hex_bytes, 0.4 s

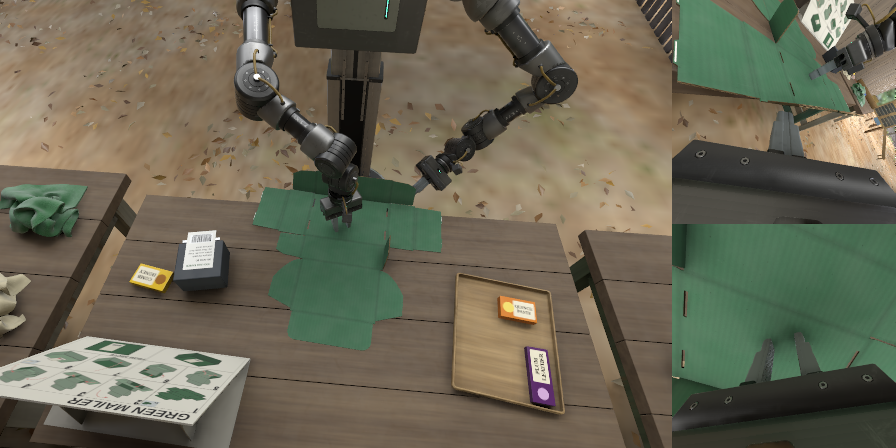R 26 874 554, 4 99 -10, -92 0 -40, 30. L 249 871 673, -74 37 -57, -67 -53 52, 0. Base. Camera 1690, 1 84 54, 100 -1 0

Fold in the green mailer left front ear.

800800800800800800BACA5682798E83D6A8885FF5800800800
